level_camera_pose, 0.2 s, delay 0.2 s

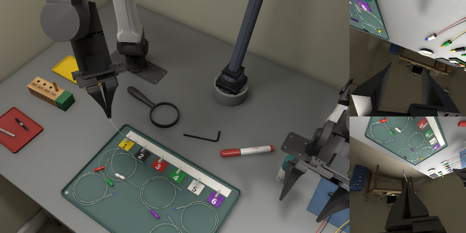R -133 513 400, 21 78 -59, 94 1 35, 1. L 237 636 263, -50 53 -68, 85 15 -50, 75. Camera 764, -1 80 60, 100 1 0
R467628350521578441594501535001 L559659316450553432585515450075

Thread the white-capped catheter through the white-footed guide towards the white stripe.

R467624351519578440595501532001
